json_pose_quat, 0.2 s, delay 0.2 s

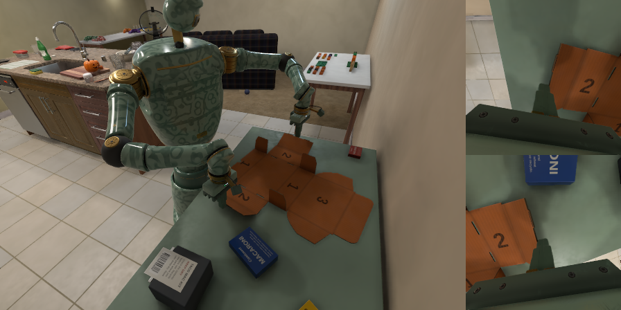R 544 -185 60, 0 -2 -100, 16 -99 2, 0. L 455 354 59, 0 0 -100, 16 -99 0, 0. Base. Camera 960 -458 638, -62 50 -60, 65 76 -5
{"right": {"position": [0.544, -0.185, 0.060], "rotation": [0.009, 0.997, 0.082, -0.002], "gripper": 0.000}, "left": {"position": [0.455, 0.354, 0.059], "rotation": [0.000, -0.997, -0.080, -0.001], "gripper": 0.000}, "base": [0.000, 0.000, 0.000]}

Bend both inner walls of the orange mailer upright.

{"right": {"position": [0.547, -0.206, 0.017], "rotation": [0.005, 0.996, 0.084, -0.004]}, "left": {"position": [0.453, 0.374, 0.016], "rotation": [-0.004, -0.997, -0.079, 0.000]}}
